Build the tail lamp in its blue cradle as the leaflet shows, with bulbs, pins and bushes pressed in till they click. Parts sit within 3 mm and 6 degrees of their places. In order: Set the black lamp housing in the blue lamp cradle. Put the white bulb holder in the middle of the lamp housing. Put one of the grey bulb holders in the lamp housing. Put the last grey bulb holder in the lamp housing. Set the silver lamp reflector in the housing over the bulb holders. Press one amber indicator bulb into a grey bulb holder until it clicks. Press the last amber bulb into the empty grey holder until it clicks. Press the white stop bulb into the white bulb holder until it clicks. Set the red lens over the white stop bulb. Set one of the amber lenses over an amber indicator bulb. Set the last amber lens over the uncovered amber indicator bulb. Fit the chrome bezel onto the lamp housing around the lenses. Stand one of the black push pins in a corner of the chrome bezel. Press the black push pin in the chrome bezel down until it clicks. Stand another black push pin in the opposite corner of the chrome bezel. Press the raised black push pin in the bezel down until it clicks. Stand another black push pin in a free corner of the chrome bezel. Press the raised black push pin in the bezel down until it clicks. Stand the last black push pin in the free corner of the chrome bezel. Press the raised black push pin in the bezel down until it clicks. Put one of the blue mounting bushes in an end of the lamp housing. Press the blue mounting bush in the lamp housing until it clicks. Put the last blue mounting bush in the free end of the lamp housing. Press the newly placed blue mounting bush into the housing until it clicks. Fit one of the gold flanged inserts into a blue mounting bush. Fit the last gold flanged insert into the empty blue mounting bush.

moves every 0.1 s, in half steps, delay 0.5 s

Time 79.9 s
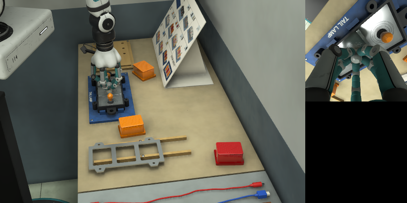C534 R454711589500600500600500507019t500483646i517494646m511514646r489514646l484494646e433550574

R496508498i484506491m490487491r511486490l517506490
R496500498
R498500498t500511494
R498500498
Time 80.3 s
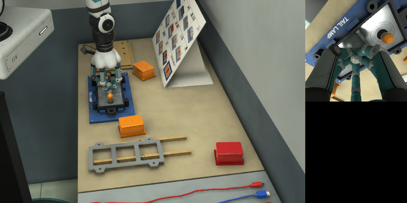C534 R454712589500600500600500507019t500483646i517494646m511514646r489514646l483494646e433551574

hold
hold
Rt500506497i492503496m495493496r506493496l509503496
Rt500499500i499500500m500499500r500499500l501500500
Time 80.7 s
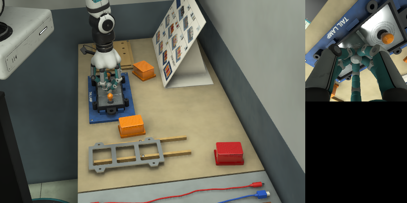C534 R454712589500600500600500507019t500483646i517494646m511514645r489514646l484494646e433551574

Ri501500500m500501500r500501500l499500500
Rm500501500
Rt500500499i501500499m500501499r500501499l499500499
Rt500499500m501501500
Rt500496500i504499500m503503500r497503500l496499500
Rt500495500i504499500m503503500r497504500
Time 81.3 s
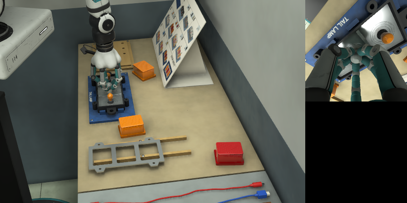C534 R454712589500600500600500507021t500481646i517494646m511515646r489515646l483493647e433550574

Rt500497500m501502500r498503500l497499500
Rm501501500l498499500
Rt500499501i501500501m500501501r500501501
Ri501500501l498500501
Rm500501501
hold
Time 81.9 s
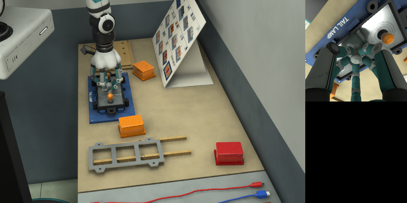C534 R453712589500600500600500507029t500477646i521493646m514518646r486518646l479493646e433551574

hold
hold
hold
R498498500
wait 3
R498486498
R498474498
R496470498
R496474498
R498484500
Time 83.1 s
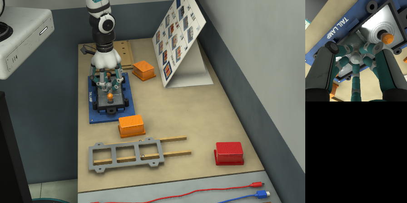C534 R453712589500600500600500507033t500475647i523492646m514520647r486520647l476492647e433551574

hold
hold
hold
Rt500499500i501500500m501501500r499501500l499500500
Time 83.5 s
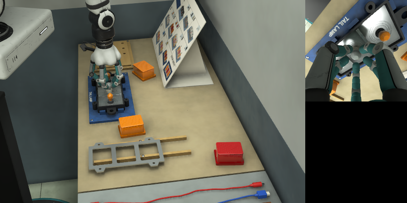C534 R453708589500600500600500507033t500475647i523492647m514520647r486520647l476492647e431547573

Rt500490503i513496504m506508503r494508503l487496504
Rt500469506i536488507m518525506r482525506l457486505
Rt500451503i567478496m529540503r471540503l434478496
Rt500451498i567478485m531543497r469543497l434479485
Rt500467495i553483477m522531494r478531494l451484478
